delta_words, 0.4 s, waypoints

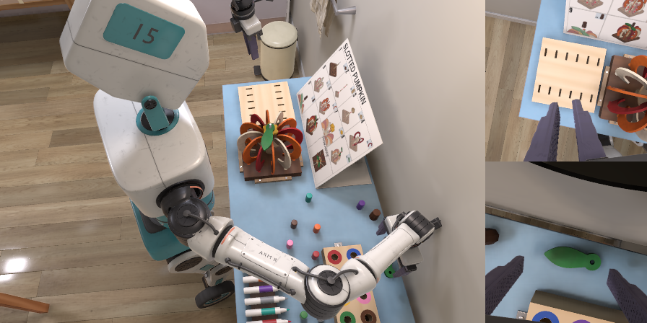R 385 1063 269, 7 100 2, 19 0 -98, 119. L -11 833 894, 13 99 6, 42 0 -91, 19. Base. Camera 1138, -5 87 49, 100 6 0

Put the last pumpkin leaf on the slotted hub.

R right 8 down 4 near 9 cw 2 tipright 1 L right 0 B500500500
